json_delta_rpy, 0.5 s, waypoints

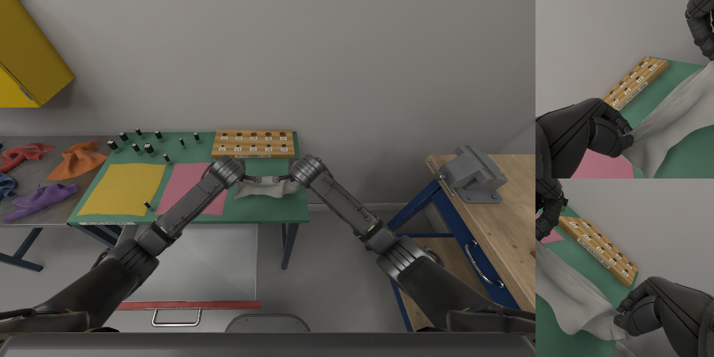R 573 -86 928, 7 1 -100, 100 1 7, 0, tips 14 33 104, 18 46 106, 3 44 105, -11 39 103, -23 40 92. L 571 92 927, 8 0 -100, -100 -1 -8, 1, tips 13 -37 102, 18 -49 105, 4 -52 104, -11 -46 102, -23 -49 92. Base. Head 0 52. Camera 129 0 1496, 61 0 -79, 0 -100 0

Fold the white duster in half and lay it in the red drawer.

{"right": {"position": {"x": -24.6, "y": -0.6, "z": -9.8}, "rotation": {"roll": 0.0, "pitch": 0.1, "yaw": 0.0}, "thumb": {"thumb_x": 0.1, "thumb_y": 12.8, "thumb_z": -5.0}, "index": {"index_x": -0.8, "index_y": -9.3, "index_z": -3.5}, "middle": {"middle_x": 0.6, "middle_y": -3.7, "middle_z": -1.5}, "ring": {"ring_x": 0.0, "ring_y": -0.1, "ring_z": 0.0}, "little": {"little_x": 0.1, "little_y": 0.0, "little_z": 0.0}}, "left": {"position": {"x": -24.7, "y": -0.1, "z": -10.5}, "rotation": {"roll": 0.0, "pitch": 0.3, "yaw": 0.0}, "grip": 0.00, "thumb": {"thumb_x": 1.0, "thumb_y": -7.7, "thumb_z": -3.1}, "index": {"index_x": -0.6, "index_y": 8.2, "index_z": -3.0}, "middle": {"middle_x": 0.1, "middle_y": -0.2, "middle_z": 0.2}, "ring": {"ring_x": 0.0, "ring_y": 0.2, "ring_z": -0.1}, "little": {"little_x": -0.1, "little_y": 0.1, "little_z": 0.0}}, "base": {"forward": -0.1, "left": 0.0, "turn_left": 0.0}, "head": {"pan": -0.1, "tilt": 0.0}}
